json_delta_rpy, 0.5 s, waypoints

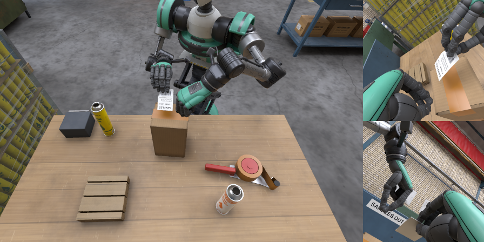R 578 99 322, 76 46 -46, 41 22 89, 0, tips 16 42 124, 21 53 125, 4 54 125, -12 49 120, -28 52 109. L 622 213 309, 1 0 -100, -67 74 -1, 0, tips 15 -41 124, 24 -50 125, 6 -50 125, -10 -40 60, -21 -40 55. Base. Camera 997 393 784, -55 -29 -78, -50 86 3

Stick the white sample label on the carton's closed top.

{"right": {"position": {"x": 2.4, "y": 24.3, "z": 1.3}, "rotation": {"roll": 0.1, "pitch": -0.2, "yaw": -0.2}, "thumb": {"thumb_x": 1.9, "thumb_y": 9.9, "thumb_z": -3.4}, "index": {"index_x": -0.9, "index_y": -8.4, "index_z": -3.3}, "middle": {"middle_x": 0.4, "middle_y": -4.3, "middle_z": -2.3}, "ring": {"ring_x": -0.3, "ring_y": -0.3, "ring_z": 0.2}, "little": {"little_x": 0.1, "little_y": 0.6, "little_z": 0.0}}, "left": {"position": {"x": 0.3, "y": -0.1, "z": 0.3}, "thumb": {"thumb_x": 0.1, "thumb_y": -2.7, "thumb_z": -1.0}, "index": {"index_x": -0.5, "index_y": 1.6, "index_z": -0.7}, "middle": {"middle_x": 0.0, "middle_y": 2.3, "middle_z": -0.9}, "ring": {"ring_x": 0.0, "ring_y": -0.8, "ring_z": -0.4}, "little": {"little_x": 0.2, "little_y": 0.0, "little_z": -0.2}}}
